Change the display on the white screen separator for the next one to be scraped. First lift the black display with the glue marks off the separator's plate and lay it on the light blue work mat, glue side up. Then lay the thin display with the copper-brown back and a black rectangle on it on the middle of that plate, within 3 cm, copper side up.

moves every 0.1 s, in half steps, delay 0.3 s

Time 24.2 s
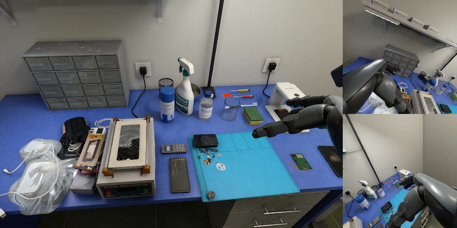C541 R547562319455568558580502560096t517487622i529606624m506607625r482607621e572595221 L378567344580554527535495406096t517513622i529394624m506393625r482393621e345613253

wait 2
Rr501490501
Rr504458495
Rr505436468
Rr504447448
Rr501474453
Rr500496474
Rr500500492
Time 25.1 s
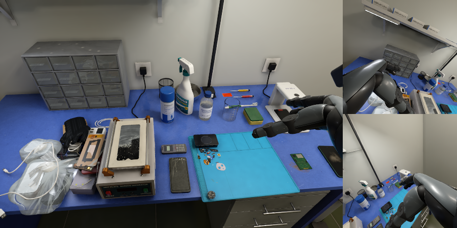C541 R547562319455568558580502560096t517487622i529606624m506607625r486566616e572595221 L378567344580554527535495406096t517513622i529394624m506393625r482393621e345613253

Rr500500497
R498500501
R491500503501498504500
R476500510503492509500
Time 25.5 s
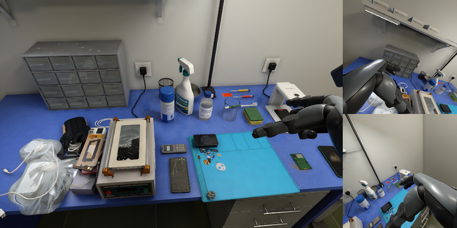C541 R547562319455568558580502560096t517487622i529606624m506607625r487540568e572595221 L378567344580554527535495406096t517513622i529394624m506393625r482393621e345613253

R462500518505488515500
R447498523506484523500e499502515
R431496526506480530500e500502517
R418492526507476538500e498506524
